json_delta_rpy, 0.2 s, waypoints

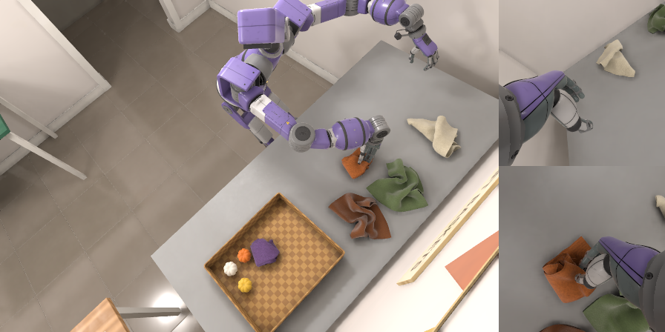R 581 -125 39, -1 -67 -75, 2 75 -67, 4, tips 16 39 123, 21 58 125, 4 58 124, -12 54 122. L 606 364 152, 0 0 -100, -99 17 0, 52, tips 14 -13 124, 21 -80 125, 4 -80 126, -13 -81 122. Base. Camera 696 -747 1311, -38 26 -89, 82 54 -19

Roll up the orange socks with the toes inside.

{"right": {"position": {"x": 4.6, "y": 12.7, "z": -1.0}, "rotation": {"roll": -0.1, "pitch": 0.5, "yaw": -0.5}, "grip": 0.00, "thumb": {"thumb_x": -0.2, "thumb_y": 11.0, "thumb_z": -4.1}, "index": {"index_x": 0.2, "index_y": -7.6, "index_z": -3.0}, "middle": {"middle_x": 0.2, "middle_y": -2.2, "middle_z": -0.9}, "ring": {"ring_x": 0.0, "ring_y": 0.1, "ring_z": -0.9}}, "left": {"position": {"x": 0.2, "y": 0.0, "z": 0.0}, "thumb": {"thumb_x": 0.1, "thumb_y": -0.5, "thumb_z": 0.0}, "index": {"index_x": 0.0, "index_y": -0.2, "index_z": 0.0}, "middle": {"middle_x": 0.0, "middle_y": 0.6, "middle_z": 0.0}, "ring": {"ring_x": 0.0, "ring_y": 0.4, "ring_z": 0.0}}}
